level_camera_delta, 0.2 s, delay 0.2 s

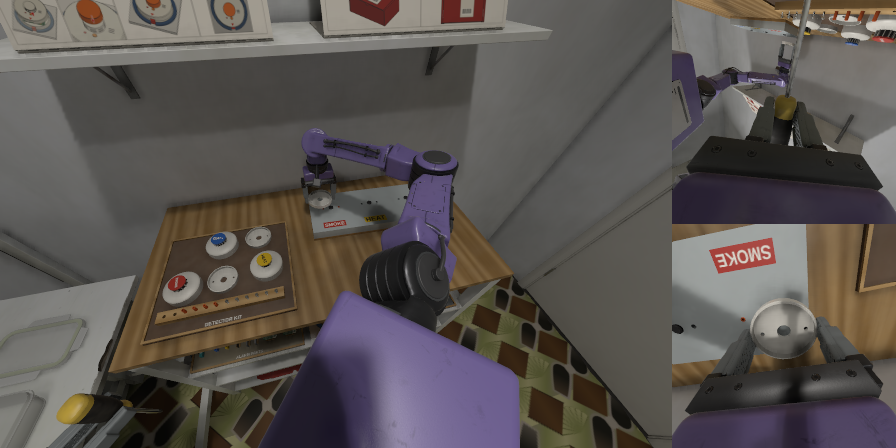R -58 548 606, 0 100 0, -98 0 -22, 86. L -344 453 10, 46 6 89, -89 0 46, 29. Base. Head -62 49. Camera 647, 0 76 66, 100 0 0

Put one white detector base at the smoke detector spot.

R531508498500500500490 L500500500500500500471
